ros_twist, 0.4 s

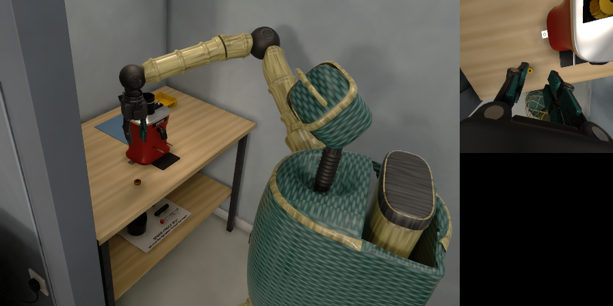R 731 -222 192, 0 -1 -100, -67 -74 1, 40. Base. Camera 58 810 991, 24 -79 -57, -93 -35 10

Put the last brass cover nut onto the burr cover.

twist: {linear: {x: -0.048, y: 0.078, z: -0.213}, angular: {x: 0.01, y: 0.01, z: 1.91}}
gripper: {position: 0.040}
cmd_vel: {linear: {x: 0.000, y: 0.000}, angular: {z: 0.000}}
